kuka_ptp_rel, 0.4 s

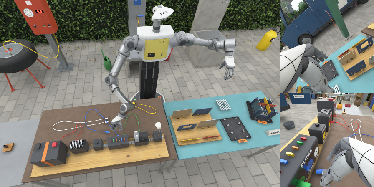R joints 21 37 -35 87 0 -83 141, 670 -425 881, 52 7 -85, -4 -99 -11, 14, tips 16 29 122, 18 71 124, 7 47 81, -11 43 71. L joints -9 72 37 134 76 -90 30, 440 511 1243, 0 0 -100, -100 0 0, 104, tips 9 10 133, 25 -112 135, 6 -113 135, -11 -113 131. Torso joints 865. Base. Camera 1230 -309 2114, -61 9 -79, 14 99 1

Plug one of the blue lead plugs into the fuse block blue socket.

R: PTP_REL {A1 -1.25, A2 0.63, A3 0.63, A4 2.71, A5 -0.14, A6 -1.39, A7 -0.18}
R: GRIP(11.6)
R: SET_thumb({thumb_x -0.6, thumb_y 1.4, thumb_z 0.0})
L: PTP_REL {A1 -0.08, A2 -0.10, A3 -0.06, A4 0.07, A5 -0.13, A6 0.06, A7 -0.01}
SET_torso({t1 1.0})
